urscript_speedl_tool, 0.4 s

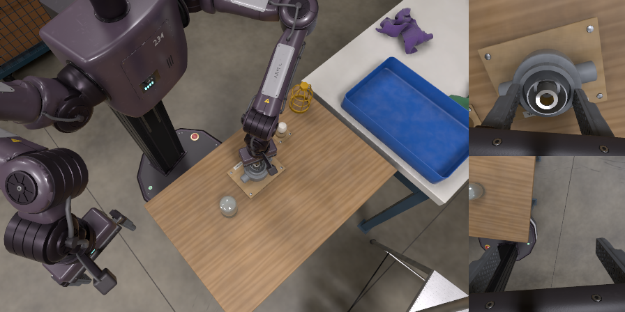R -264 625 71, 0 100 0, -60 0 -80, 110. L 38 1017 400, 0 100 0, -93 0 -36, 60. Base. Camera 1095, -3 92 39, 100 4 0

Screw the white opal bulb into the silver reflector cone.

speedl(in_tool([0.000, 0.000, 0.000, 0.00, 0.00, 0.00]), a=5) # right
rq_move(0) # right
speedl(in_tool([-0.002, -0.002, -0.040, 0.00, 0.00, 0.00]), a=5) # left
rq_move(117) # left
set_base([0.000, 0.000, 0.000])
